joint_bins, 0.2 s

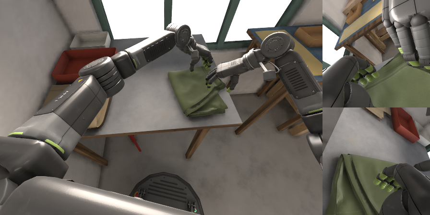R joints 63 31 -45 81 86 -87 -49, 532 -138 106, 1 -2 -100, 6 100 -2, 63, tips 15 7 125, 21 86 125, 4 86 125, -13 87 121, -27 87 110. L joints 79 7 -69 52 81 -54 -22, 646 -52 99, 6 -9 -99, -52 85 -10, 61, tips 15 -9 125, 21 -85 125, 4 -85 125, -13 -85 122, -28 -88 109. Torso joints 249. Base. Head 12 52. Camera 106 14 545, 54 13 -83, 21 -98 -2

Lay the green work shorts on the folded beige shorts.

122 133 130 146 118 139 157 174 128 128 128 128 129 128 128 128 128 128 129 128 127 129 128 127 133 127 136 126 128 133 166 128 128 128 128 127 128 128 128 128 128 128 128 128 128 128 128 128 128 128 128 128
